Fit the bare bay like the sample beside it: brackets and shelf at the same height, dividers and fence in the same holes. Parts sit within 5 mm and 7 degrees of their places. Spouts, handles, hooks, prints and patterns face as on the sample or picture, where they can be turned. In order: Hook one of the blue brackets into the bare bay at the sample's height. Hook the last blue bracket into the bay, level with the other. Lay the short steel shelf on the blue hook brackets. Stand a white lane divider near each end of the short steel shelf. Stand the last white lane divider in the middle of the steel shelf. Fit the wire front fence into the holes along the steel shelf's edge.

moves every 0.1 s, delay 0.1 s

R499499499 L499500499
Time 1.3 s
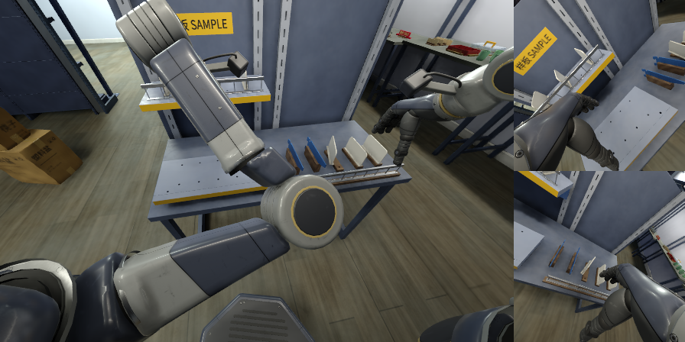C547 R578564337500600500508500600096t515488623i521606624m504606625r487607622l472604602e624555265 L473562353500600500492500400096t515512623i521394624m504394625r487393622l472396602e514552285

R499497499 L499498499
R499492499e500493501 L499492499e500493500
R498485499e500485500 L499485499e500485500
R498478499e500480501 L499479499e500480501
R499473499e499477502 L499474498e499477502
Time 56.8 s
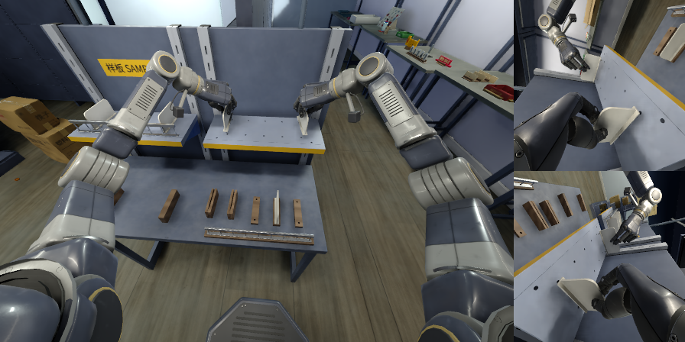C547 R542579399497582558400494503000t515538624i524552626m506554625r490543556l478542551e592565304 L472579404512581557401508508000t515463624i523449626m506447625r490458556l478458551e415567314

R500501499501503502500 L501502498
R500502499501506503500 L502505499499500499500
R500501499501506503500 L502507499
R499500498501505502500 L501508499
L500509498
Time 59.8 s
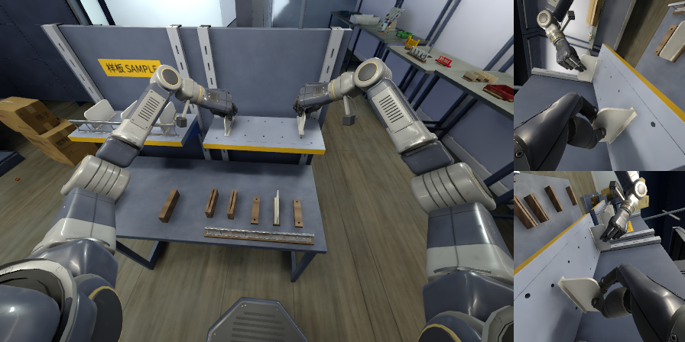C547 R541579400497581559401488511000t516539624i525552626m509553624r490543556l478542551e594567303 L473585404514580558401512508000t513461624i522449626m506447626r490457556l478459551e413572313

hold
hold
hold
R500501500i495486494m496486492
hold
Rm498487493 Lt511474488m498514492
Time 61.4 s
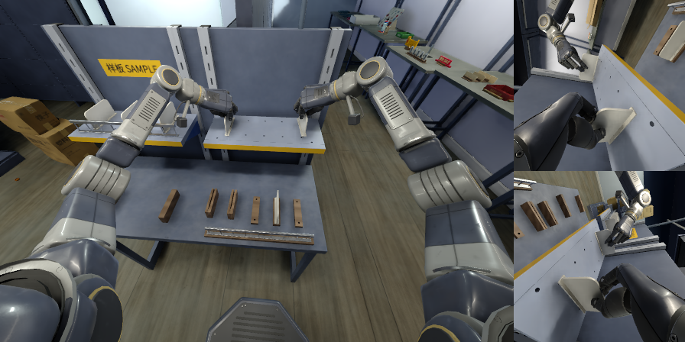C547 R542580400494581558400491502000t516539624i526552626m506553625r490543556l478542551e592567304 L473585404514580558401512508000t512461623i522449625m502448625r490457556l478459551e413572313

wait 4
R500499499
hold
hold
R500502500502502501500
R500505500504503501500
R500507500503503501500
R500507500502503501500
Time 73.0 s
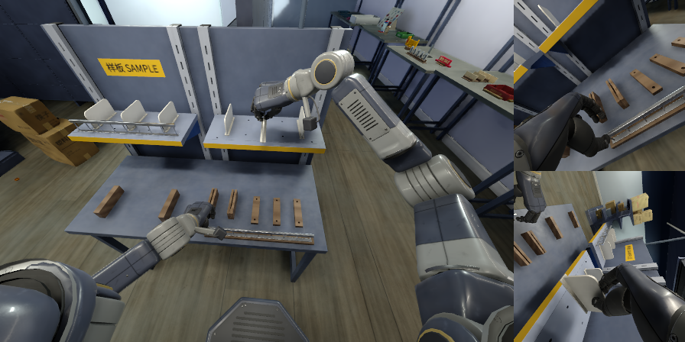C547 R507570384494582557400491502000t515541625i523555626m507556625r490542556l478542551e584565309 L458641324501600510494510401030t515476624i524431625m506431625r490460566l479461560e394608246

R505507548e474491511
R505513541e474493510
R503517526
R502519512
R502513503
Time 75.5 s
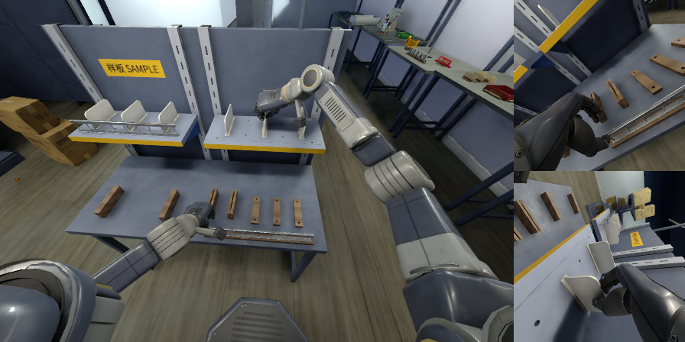C547 R508584403494581558400491503000t514541625i524555625m506555626r490543556l478542551e574568312 L458642324501600510494510401030t515476624i524431625m506431625r490460566l479461560e394608246

R502510499500501500500t506528487i497487495m499487493
Ri497487494r500501500
Rm499486493
R501508499m500487493r500500499l501500499
hold
hold
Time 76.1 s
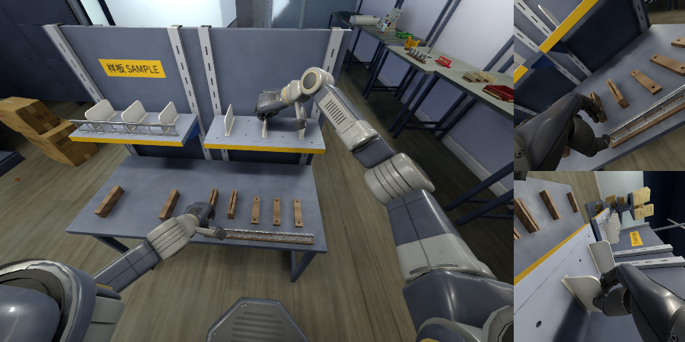C547 R508585403494581559401490504000t513542624i525554625m505555625r490543556l478542551e574569312 L458642324501600510494510401030t515476624i524431625m506431625r490460566l479461560e394608246

hold
hold
Rt508528487i496487495
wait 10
R502507499t507523490i498489495m500489495
Rt503509497i499496498m500496498
R502506499t500499500i500501500m500501500
Rt500498500i500502500m500502500
Rt501497500i500503500m500503500
R501500498t501496500i500504500m500504500
R501488493t501488500i500511500m500511500r500499504l501498502
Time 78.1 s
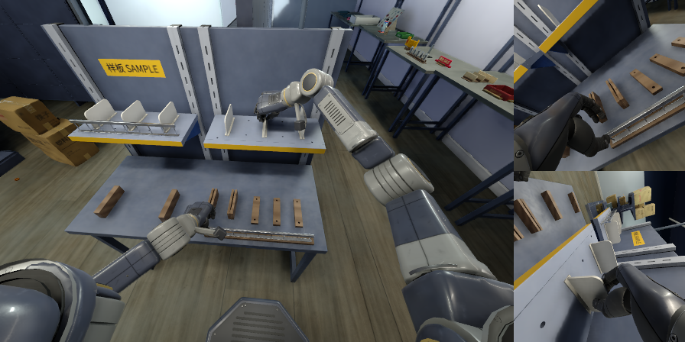C547 R508587402495581558400491504004t513539624i523557625m505558625r490543556l478541551e574570312 L458642324501600510494510401030t515476624i524431625m506431625r490460566l479461560e394608246

R501477488t501486500i500511500m501511500l500498505
R502473482500502501500m501507500r500497504l500499504e512490498
R505474475499504502500t501495500r500499505l500501504e519492495
R512482465497508503500i501501500r500499505l501500504e530499488
R518491456496512504500m501500500r500500504l501499504
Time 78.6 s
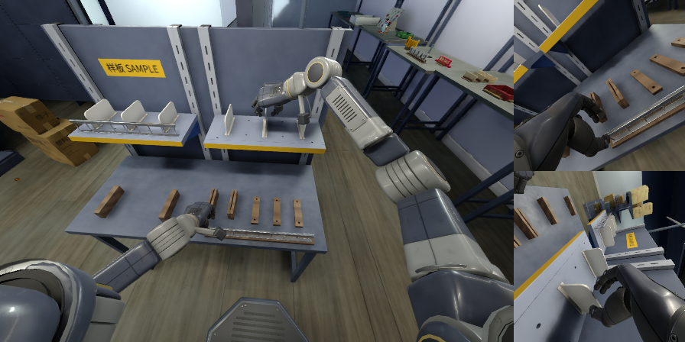C547 R509576395496582558401490507029t514525624i523569625m506569625r490540561l478540555e580566310 L458642324501600510494510401030t515476624i524431625m506431625r490460566l479461560e394608246

R522496452495515505500
R522497451495515505500r500500501
R521500452495516506500r500500501
R520503454494516506500e527507477
R518508458494516506500e523507478
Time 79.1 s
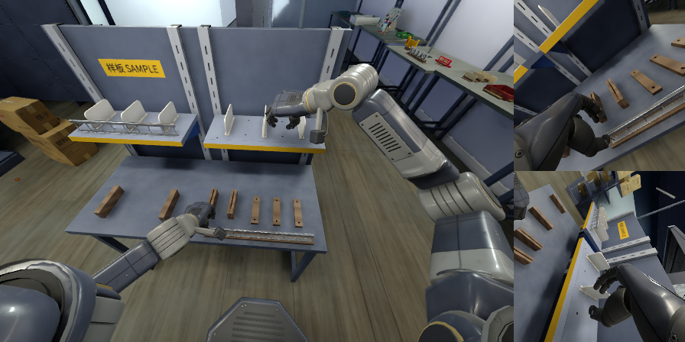C547 R520574370503586551408482534029t515524624i524569625m507569625r490540566l479539559e599571299 L458642324501600510494510401030t515476624i524431625m506431625r490460566l479461560e394608246

R517514462494517505500
R515519467494517505500
R513523472494517506500
R511528476495516506500
R511530478495516505500
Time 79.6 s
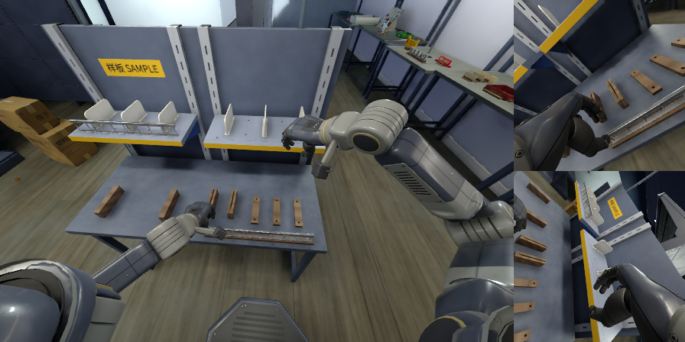C547 R530582350507591540425478563029t515524624i524569625m507569625r490540566l479539559e609578288 L458641324501600510494510401030t515476624i524431625m506431625r490460566l479461560e394608246

R511531478494517505500e503521483
R510531479494517506500e501521482
R510531479495516506500
R510531479495516505500
R510531479495517505500
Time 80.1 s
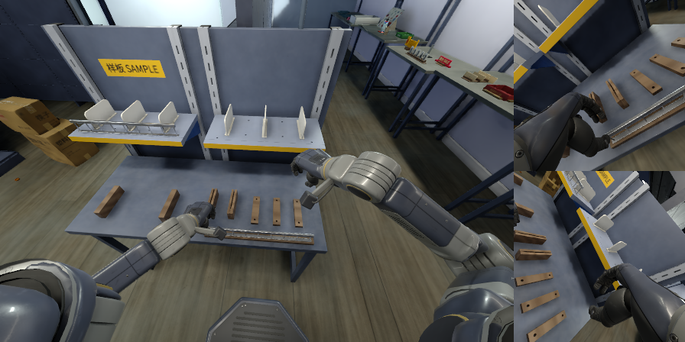C547 R536602337508596528454479586029t515524624i524569625m507569625r490540566l479539559e610595274 L458642324501600510494510401030t515476624i524431625m506431625r490460566l479461560e394608246

R510531479495517505500
R511531478494516505500e495523472
R511532478494516505500e495521470
R511532479495516505500e494521467
R510533479495516505500e493518465
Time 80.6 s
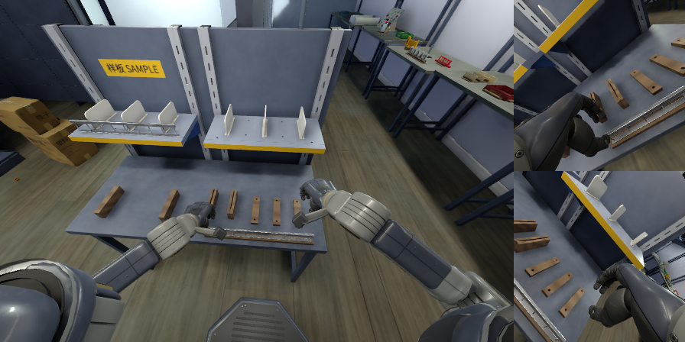C547 R542620325505599516486485598029t515524624i524569625m507569625r490540566l479539559e606608257 L458642324501600510494510401030t515476624i524431625m506431625r490460566l479461560e394608246

R509537482495515505500e495513463
R507541485496512504500e498507465
R504537490498506502500
R502527496
R500514499
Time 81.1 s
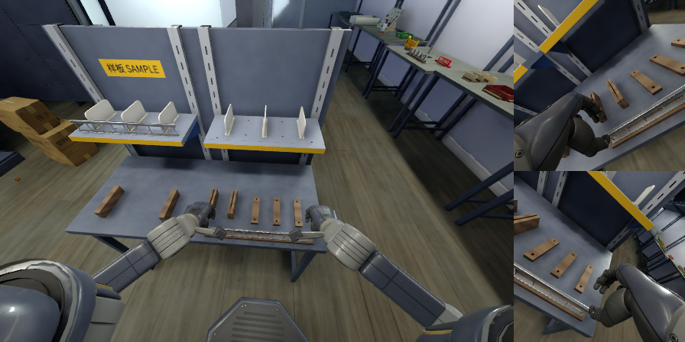C547 R545638318500600509507491599029t515524624i524569625m507569625r490540566l479539559e605612243 L458642324501600510494510401030t515476624i524431625m506431625r490460566l479461560e394608246

R500505499
hold
R500499499
R500500499t500505500i500496500m500496500 L500501499t500497500i500503500m500504500
R500507499m500495500 L500508499t500496500i500504500m500505500e495495505
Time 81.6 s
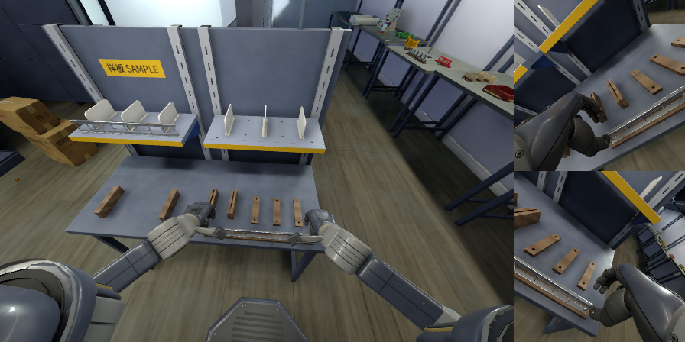C547 R546642318500600509507491599029t515525624i524569625m507569625r490540566l479539559e606611241 L458642324501600510494510401030t515476624i524431625m506431625r490460566l479461560e394608246

R500514499500501500500t500505500i500495500m500495500 L500514499t500496500i500504500m500505500e491490507
R500517499t500505500i500495500m500495500 L500516499t500496500i500504500m500505500e494493504
R500517499t500504500i500495500m500495500 L500516499t500497500i500504500m500505500
R501515499t500505500i500495500m500495500 L500515499t500497500i500504500m500505500e499498500
R500511499t500505500i500495500m500495500 L501512499t500497500i500504500m500505500e498496503
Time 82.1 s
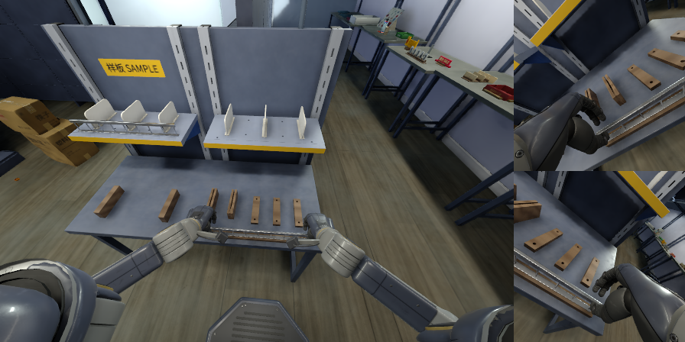C547 R546649318500600509508491599015t515532624i524562625m507561625r490540566l479539559e606611239 L458648324501600510494510401018t515470624i524437625m506439626r490460566l479461560e392605247

R500507499t500505500i500495500m500495500 L500507499t500496500i500504500m500505500
Rt500505500i500495500m500495500 Lt500496500i500504500m500506500
Rt500500499i500495500m500499500 Lt500496500i500505500m500501499
Rt500503499i499499499m500498499 Lt500496500i500505500
Rt501508497i499498498m499496498r500500498l500500499 Lt500501500i500505500
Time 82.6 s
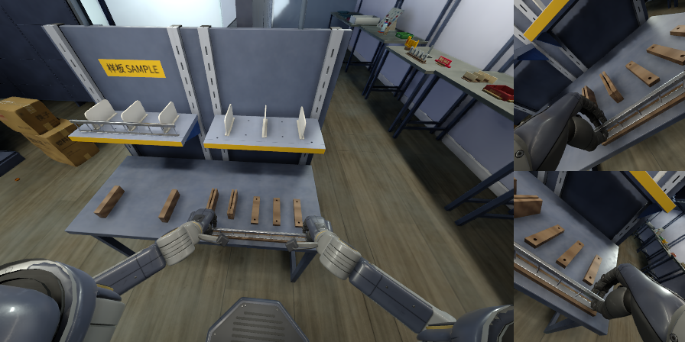C547 R546652318500600509508491599005t515535625i525555626m507556626r490540566l479539559e606611239 L458652324501600510494510401007t515466624i524444625m506444626r490460566l479461560e391604248

Rt501513496i498497498m499495497r500500497l500500497 Lt500499500i500501500m500501500
Ri499496499l501500497 Lt500494498i499502498m500503499r500500499l500500499
Rt501511497r500500497 Lt501489497i499504498m500505498r500500497l500500497
Rr500500497l501501497 Ll501500497
Rt501510497i499495498 Lr500500497
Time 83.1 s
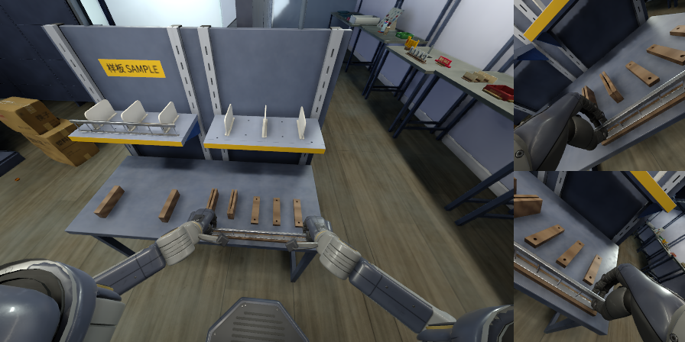C547 R546653318500600509507491599004t515537624i524556625m506556625r490540562l479539556e606611239 L458652324501600510494510401004t515464624i524445625m506445625r490460564l479461558e391604248

Rr500500497l500500498 Li499505498m499505498r500500497l501499497
Rr500500497l500500498
Lr500500497l500500498
L500499499r500500497l500500498
R500499500r500501498l500501499
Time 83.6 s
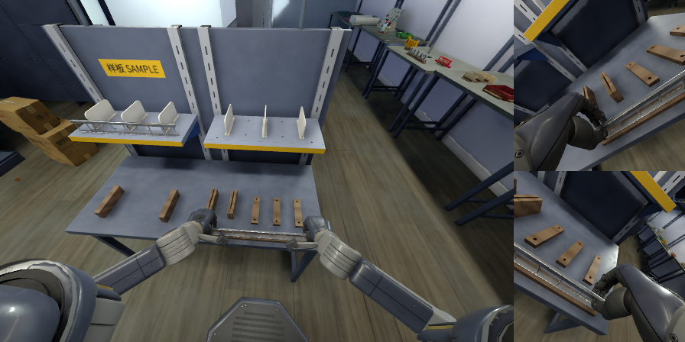C547 R546653318500600509508491599004t515537624i524556625m506556625r490540559l479540553e606611239 L458652324501600510494510401004t515464624i524445625m506445625r490460561l479460555e391604248

hold
Lr499499498l500499498
Rr499501499l500501499
hold
Lr500498499l500499499
R499492499r500502499 L500492499
R499478500 L500478499
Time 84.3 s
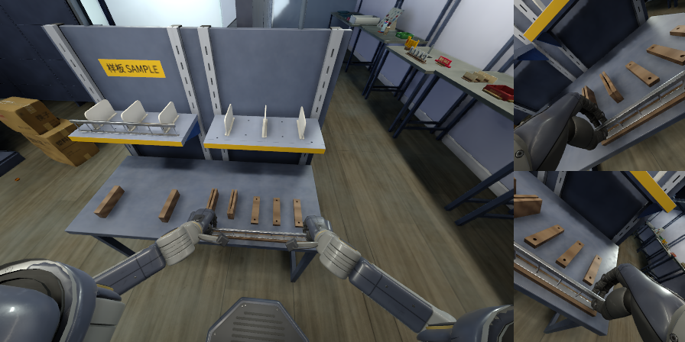C547 R546653318500600509508491599004t515537624i524556625m506556625r490541556l478542551e606611239 L458652324501600510494510401004t515464624i524445625m506445625r490459557l478459551e391604248

R500466503 L500466503
R501460507 L501460508
R501457514 L501457515
R502455521e491504540 L501455521e504498541
R502454525e496494550 L501454525499500501500e503491548
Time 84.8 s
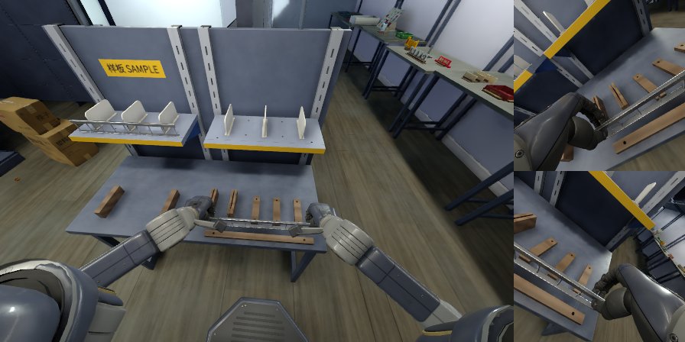C547 R546635322500600509507491599004t515537624i524556625m506556625r490543556l478542551e603613247 L458635328501600510494510401004t515464624i524445625m506445625r490458556l478459551e391604256

R503454526e500484553 L502454526e504485549
R503453525e502476551 L502453526e503478546
R503452525e502471549 L501452525e503473543
R502452525e501467545 L501452525e504470540
R502453525e499465540 L502453525e505468536
